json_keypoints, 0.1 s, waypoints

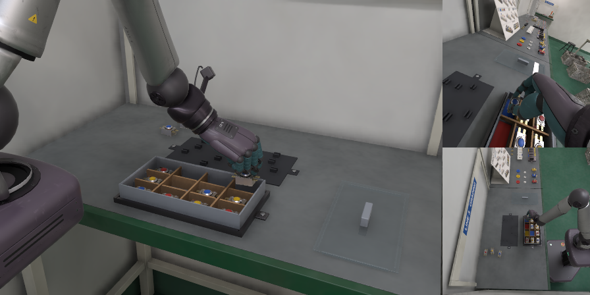R 433 -264 71, 33 -7 -94, -6 -100 5, 8, tips 15 32 125, 15 65 125, 7 45 65, -10 42 57, -22 41 52. Camera -325 -510 501, 84 33 -43, 37 -93 0
{"arm": {"points": [393.4, -255.3, 184.2, 434.3, -249.5, 70.7, 432.6, -277.9, 72.2], "thumb": [14.7, 31.6, 124.6], "index": [15.2, 65.3, 125.3], "middle": [6.7, 44.8, 65.0], "ring": [-10.1, 42.1, 57.1], "little": [-21.7, 41.0, 51.8]}}

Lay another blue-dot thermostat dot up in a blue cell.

{"arm": {"points": [394.0, -255.1, 163.1, 434.5, -252.9, 49.7, 433.5, -272.8, 50.8], "thumb": [15.6, 39.4, 122.6], "index": [16.1, 57.9, 123.4], "middle": [6.7, 44.9, 65.3], "ring": [-10.3, 42.1, 57.1], "little": [-21.4, 40.9, 51.9]}}
